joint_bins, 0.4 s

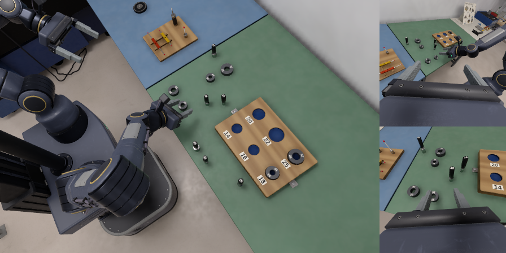R joints 17 33 37 134 41 -40 117, 474 -96 80, 74 21 -64, 27 -96 0, 55. L joints -12 -33 -12 129 30 51 123, 307 154 311, 53 -69 -49, -70 -68 22, 110. Torso joints 496. Base. Camera 364 -525 925, 10 38 -92, 83 -53 -13

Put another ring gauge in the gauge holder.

113 144 128 127 129 114 128 128 128 128 128 128 128 128 128 255 128 128 128 128
